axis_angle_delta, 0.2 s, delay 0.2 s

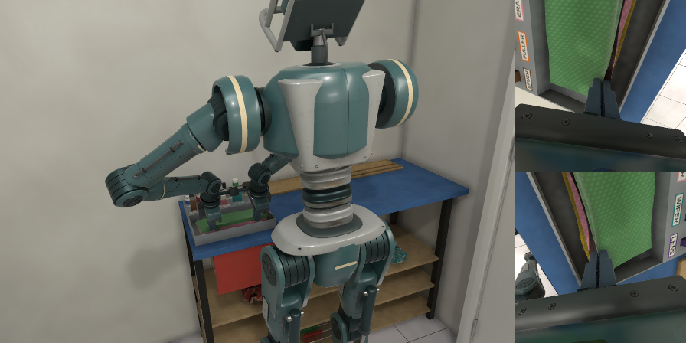R 355 83 42, 34 -1 -94, 94 -1 34, 2. L 354 252 44, 33 -1 -94, -94 1 -33, 2. Base. Camera -747 416 685, 88 -28 -37, -32 -94 -6

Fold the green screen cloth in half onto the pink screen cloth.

right position: -0.2 0.0 -0.2; rotation: 0.14 -0.99 0.10 0.2; gripper: 0.0
left position: -0.2 0.0 -0.3; rotation: 0.25 -0.96 -0.08 0.8; gripper: 0.0
base: 0.0 0.0 0.0
